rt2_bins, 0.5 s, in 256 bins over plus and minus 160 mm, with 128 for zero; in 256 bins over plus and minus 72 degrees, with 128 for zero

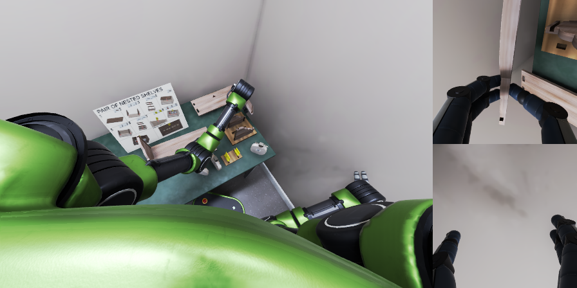R 318 -611 191, 57 -56 -60, 82 41 41, 126, tips 0 -75 146, 12 74 147, -12 74 147. L 712 -15 210, 72 -29 -63, -31 68 -66, 5, tips 0 12 144, 12 -10 146, -12 -10 146. Base. Camera 93 11 861, 41 9 -91, 21 -98 0

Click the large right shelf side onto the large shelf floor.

0 128 128 128 128 128 128 0 128 128 128 128 128 128 128 128 128 125 175 139 92 127 183 255 128 128 128 128 128 128 128 128 128 128 128 128
